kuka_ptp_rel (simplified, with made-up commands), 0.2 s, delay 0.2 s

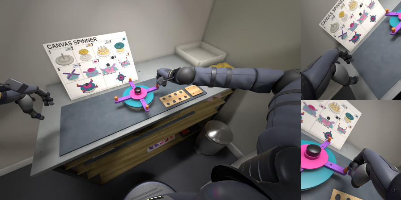R joints 89 64 -99 116 33 -46 74, 594 -231 949, 33 12 -94, 94 8 34, 0, tips 21 44 81, 17 48 124, 6 44 75, -10 40 66, -22 39 59. L joints 104 70 -90 125 74 -73 50, 489 261 1034, 0 0 -100, -99 12 0, 49, tips 15 -15 125, 24 -79 125, 7 -79 126, -10 -41 66, -21 -39 59. Torso joints 650. Base. Camera 125 -25 1361, 64 -22 -74, -32 -95 0

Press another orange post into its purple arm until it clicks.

R: PTP_REL {A1 1.35, A2 -4.64, A3 0.07, A4 -3.43, A5 2.26, A6 -0.41, A7 -1.09}
R: SET_index({index_x -0.2, index_y 0.6, index_z 0.9})
L: PTP_REL {A1 -0.12, A2 -0.13, A3 -0.08, A4 -0.37, A5 0.00, A6 0.16, A7 -0.20}
L: GRIP(49.4)
